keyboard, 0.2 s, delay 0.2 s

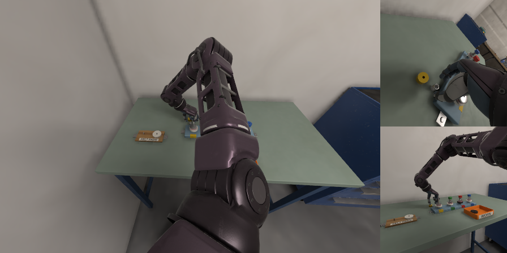R 3 480 512, 0 100 0, 99 0 10, 33, tips 13 17 105, 20 62 106, 5 63 105, -8 34 56, -17 33 50. Base. Head -61 46. Camera 1370, 0 72 69, 100 0 0

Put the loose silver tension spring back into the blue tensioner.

> f4 x8 thumb 0 1 0 index 0 -1 0 middle 0 -1 0
